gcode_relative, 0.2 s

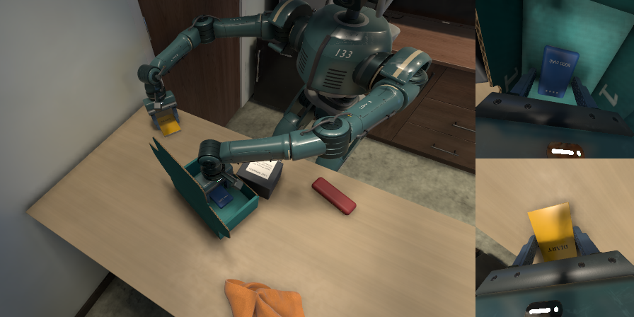R 553 -347 17, 2 15 -99, 98 -20 -1, 69. L 590 31 15, 0 0 -100, 100 4 -1, 70. Base. Camera 780 377 734, -37 -46 -81, -77 64 -1

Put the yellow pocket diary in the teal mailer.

T1 G91 G1 X-0.1 Y0.1 Z9.0 A0.0 B0.0 C0.0 S60.6
T2 G91 G1 X-0.3 Y-0.1 Z1.8 A0.0 B0.0 C0.0 S70.5
